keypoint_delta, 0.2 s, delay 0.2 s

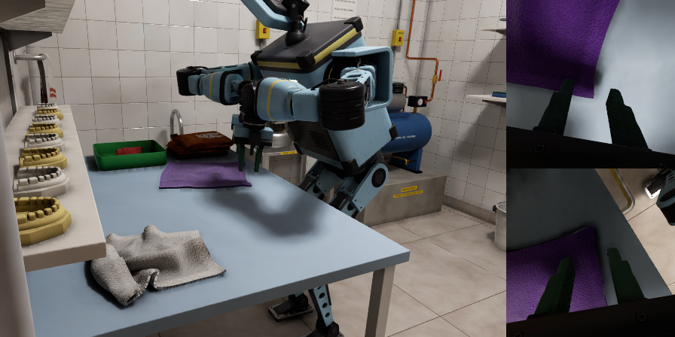R -19 317 1292, -9 100 1, 99 9 7, 36. L -4 317 1086, -9 100 -1, 98 9 16, 36. Base. Camera 1129, 1 28 96, 100 -3 0

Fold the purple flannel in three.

R500528500499501502499501502 L498529501500499497500500498 B500500500
